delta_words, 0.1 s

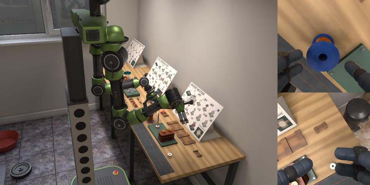R 302 789 1159, 42 91 2, -8 5 -100, 28, tips 0 -23 129, 12 22 131, -12 22 130. L 124 963 1547, 0 100 0, 88 0 -47, 62, tips 0 40 145, 12 -39 146, -12 -38 147. Base. Camera 1074, 1 47 88, 100 -3 0

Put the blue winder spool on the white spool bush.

R right 0 open 1t500500500i500500500m500500500 L left 1 down 7 open 1t500500500i500500500m500500500 B500500500
